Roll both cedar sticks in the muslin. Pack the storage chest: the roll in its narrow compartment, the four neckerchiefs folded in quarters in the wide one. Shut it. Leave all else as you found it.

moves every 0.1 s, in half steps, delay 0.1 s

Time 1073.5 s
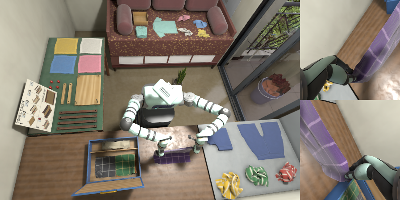C563 R544838308471592525516531406000t514541604i517548607m503536605e482773341 L618838315508595531498469595000t513466605i519460605m502461606e671787373

R494542542512500501500 L494542542514500501500
R494540544512500501500 L494540544514500501500
R493538546512500501500 L495536546512500501500
R495534548512500501500 L495534548510500501500
R495534550512500501500 L495534548510500503500
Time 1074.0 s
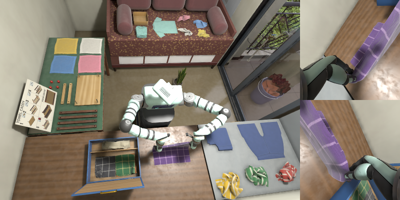C563 R543850320471589535516541410000t514541604i517548607m503536605e481777339 L617850327507591542498458591000t513466605i519460605m502461606e673790375

R493536548512500501500 L495534548512500503500
R493536548512500501500 L493534550512500501500
R493534548512500501500 L493536550512500501500
R493534550512500501500 L495536548512500501500
R493534548512500501500 L495532546512500501500
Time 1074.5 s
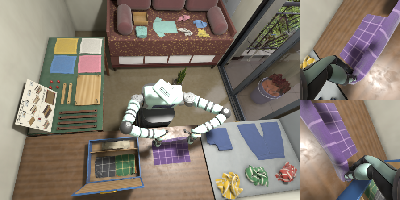C563 R541861335470584546516552416000t514541604i517548607m503536605e482781336 L616861342505585552499448586000t513466604i519460605m502461606e676794377

R496528540510500501500 L494528540510500501500
R496522532508500500500 L496522532508500500500
R495514522 L497514524
R497508516504500500500 L497508516502500500500
R497504510 L498502508502500500500
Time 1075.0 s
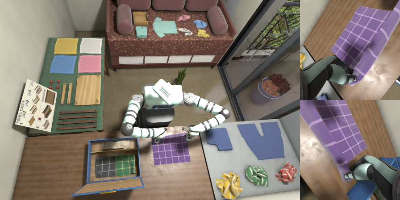C563 R541867342469581551515557419000t514541604i517548607m503536605e483784335 L615867349505582557499443582000t513466604i519460605m502461606e677796377

R498500504
hold
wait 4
R496498500
hold
hold
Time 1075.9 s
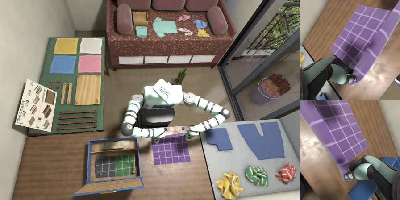C563 R541868343469580551515557419000t514541604i517548607m503536605e483785335 L615868350505582557499443582000t513466604i519460605m502461606e677797377

hold
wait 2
R500498492502500500500 L502498492502500500500
R503500478506500500500 L503500480506500500500
R504502466508500502500 L504502466508500500500
R504502456508500502500 L507500454508500500500
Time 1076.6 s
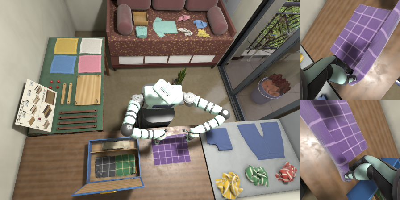C563 R541868339469578554515560421000t514541604i517548607m503536605e483786334 L616868347504580560500440580000t513466604i519460605m502461606e676797376

R507498452506500500500 L507498452506500500500
R507496452504500498500 L507496452504500500500
R505498454 L507498454
R505500454 L507500454e481504475
R505504454496500500500 L507504454496500500500
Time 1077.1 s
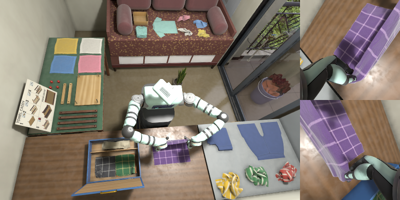C563 R543868326469576558515564424000t514541604i517548607m503536605e485790332 L618868333504577564500436577000t513466604i519460605m502461606e672799369

R504508456494500500500 L506508456494502498500
R504510456494500500500 L504510456494502498500
R504512456494500500500 L504510456492500500500
R504516458492500500500 L504516460490500499500
R504520462488500499500 L504522462490500499500
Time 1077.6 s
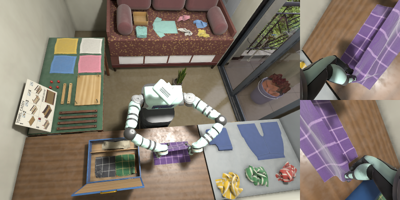C563 R545872311469578554514560421000t514541604i517548607m503536605e489796330 L619872319505580560500440580000t513466604i519460605m502461606e668803363

R504524464488500497500 L504524464490500497500
R504528464488500497500 L504526466488500497500
R502530466488498499500 L504530468488500499500
R502532470488498499500 L502532470488500499500
R502534472488500497500 L502534472488500499500
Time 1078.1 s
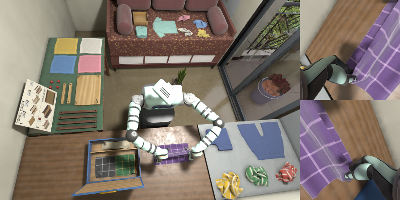C563 R546881301469583546515552416000t514541604i517548607m503536605e492802328 L621881308505585552499448585000t513466604i519460605m502461606e665809359

R501534474486500497500 L503536474486500499500
R501530480486500499500 L501530478486500497500
R501524486490500499500 L501522484490500497500
R501514488492500498500 L501514490492500500500
R500508494494500498500 L500508494494500500500
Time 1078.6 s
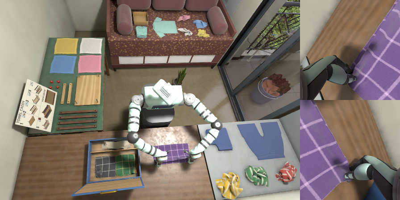C563 R547889295470587539515544412000t514540604i517548607m503536605e494807327 L621889302506589545499455590000t513466604i519460605m502461606e664813358

R498502500496500500500
L498498502
hold
hold
hold
hold
L500496502
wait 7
R498498500t500514494i500486495m501499498 L498496500t502486494i497510495m502504496
R498498498t499500498i501497498m500508500 L498498498t501497498i499498500m501495499
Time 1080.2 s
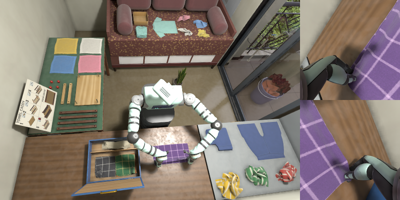C563 R547890294471588537516542411000t514540604i517548607m503536605e494808327 L621890301506590543499457590000t513466604i519460605m502461606e664815358

R498498498t499488500i501506498m500516501 L498498498t500510500i499487501m501484500
R498496498t498483500i500513499m500518501 L498498498t500515501i499483501m500483500
R500496496t497478500i500511499m500515501 L498496498t500516501i499483500m501485500
R500496496t499486500i500507500m500511500 L498496498t500509500i499491499m501493499
R498496498t500494500i500501500m500506500 L498496498t500503500
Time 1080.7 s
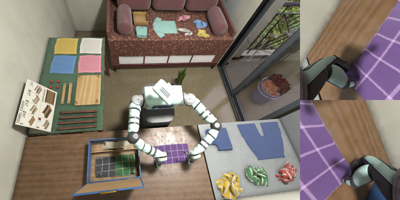C563 R547890293471588537516542411018t513526604i518558605m503554605e495809327 L621890300506590543499457590021t513478605i518444606m503444606e663815357

R498496498m500503500 L498498498
R498498500
hold
L498496502
hold
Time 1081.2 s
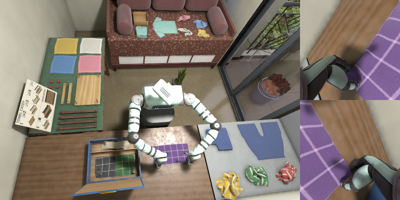C563 R547890292471588537516542411027t513519604i518559605m503559605e495809327 L621890299506590543499457590027t513481605i518441605m504441605e663815357

R498496500 L498496500
R500494496 L500494496498500500500
R501494490498500500500 L501492488
R501492480496500500500 L501490480498500500500
R501490474496500500500 L501488474
R501486476494500500500 L503484474496500500500
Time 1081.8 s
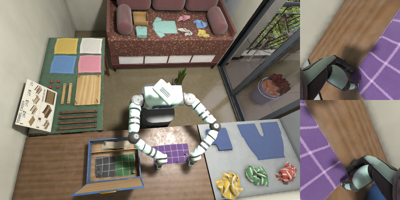C563 R547889288471589535516541410027t513519604i518559605m503559605e496810327 L621889296506591542499458591027t513481605i518441605m504441605e662815356

R501482480494500498500 L503478478
R499474486494500498500 L503472482496500498500
R499470488494500500500 L501470486496500498500
R500472492494500500500 L501472490496500500500
R500478494496500500500 L502478492
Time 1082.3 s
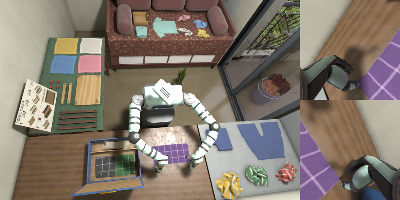C563 R548884283471591531516536408027t513519604i518559605m503559605e496808327 L622883290507592539499461592027t513481605i518441605m504441605e659814354

R498484496496500500500 L502484496498500500500
R498488498 L500488498
hold
hold
hold
Re502514498
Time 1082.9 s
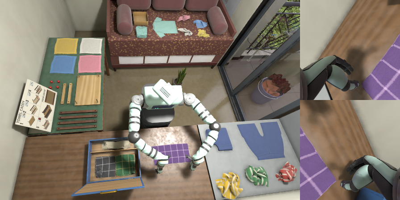C563 R548881282472591529516534407027t513519604i518559605m503559605e496806328 L623881288507592538499462592027t513481605i518441605m504441605e659813354

Re492538498
Re484558497
R498498502e486566499
Re492566502
R500496504t500499500i500501500e496564504 Lt500501500i500499501m500498501
